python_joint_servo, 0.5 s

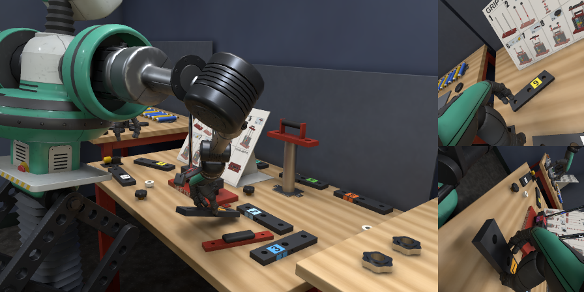R joints 87 100 -123 139 61 -22 -39, 301 -242 59, 32 -11 -94, 26 97 -3, 42, tips 14 20 124, 24 78 126, 7 76 126, -10 43 56, -22 42 50. L joints 108 86 -118 124 51 -49 54, 462 322 140, 0 0 -100, -100 -1 0, 64, tips 15 -7 124, 24 -86 125, 6 -87 125, -10 -40 66, -21 -39 59. Torso joints 251. Base. Camera -421 -856 483, 75 61 -25, 63 -78 2
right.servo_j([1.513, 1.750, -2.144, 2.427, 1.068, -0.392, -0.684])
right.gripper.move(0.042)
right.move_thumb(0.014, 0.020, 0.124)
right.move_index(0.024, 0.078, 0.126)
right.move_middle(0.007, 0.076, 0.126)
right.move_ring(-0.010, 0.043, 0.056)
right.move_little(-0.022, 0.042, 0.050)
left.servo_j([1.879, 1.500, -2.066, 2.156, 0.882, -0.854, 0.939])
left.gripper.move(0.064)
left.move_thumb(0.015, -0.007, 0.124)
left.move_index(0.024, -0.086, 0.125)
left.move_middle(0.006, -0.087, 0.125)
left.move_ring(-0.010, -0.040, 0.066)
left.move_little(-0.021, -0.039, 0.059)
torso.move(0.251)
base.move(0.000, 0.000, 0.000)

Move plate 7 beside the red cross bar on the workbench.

right.servo_j([1.511, 1.632, -2.269, 2.336, 0.721, -0.277, -0.381])
right.gripper.move(0.000)
right.move_thumb(0.017, 0.050, 0.115)
right.move_index(0.022, 0.060, 0.122)
right.move_middle(0.006, 0.062, 0.122)
right.move_ring(-0.011, 0.043, 0.055)
right.move_little(-0.021, 0.041, 0.051)
left.servo_j([1.878, 1.500, -2.067, 2.156, 0.881, -0.853, 0.939])
